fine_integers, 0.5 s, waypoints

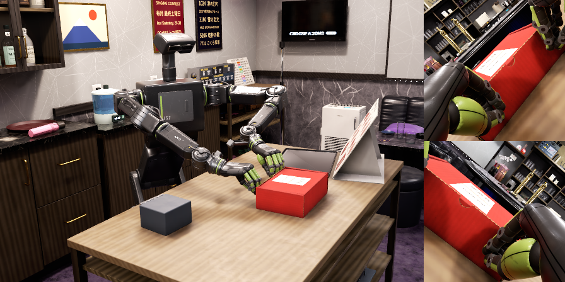R 723 67 47, 40 41 -82, 57 59 57, 0, tips 14 40 124, 22 49 125, 5 50 125, -12 51 122, -28 53 109. L 627 189 50, 49 5 -87, -87 -5 -50, 0, tips 15 -44 124, 22 -54 125, 4 -50 125, -13 -51 122, -27 -53 109. Base. Camera 1978 -638 592, -89 38 -25, 40 91 -3
72283,6713,4720,10472,25965,8086,0,1355,4001,12427,2161,4901,12515,457,4986,12515,-1228,5072,12188,-2755,5296,10917,62657,18859,4980,-19748,18587,-4736,0,1509,-4390,12390,2157,-5389,12530,417,-4989,12514,-1277,-5071,12192,-2723,-5294,10946,0,0,0

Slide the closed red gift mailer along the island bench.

73678,7582,4788,10463,25798,8143,0,1451,4302,12325,2233,5109,12516,458,4973,12507,-1232,5163,12193,-2795,5244,10915,63927,19680,5036,-19622,18490,-4850,0,1558,-4676,12276,2099,-5135,12451,434,-4935,12439,-1287,-5156,12207,-2728,-5368,10946,0,-26,0
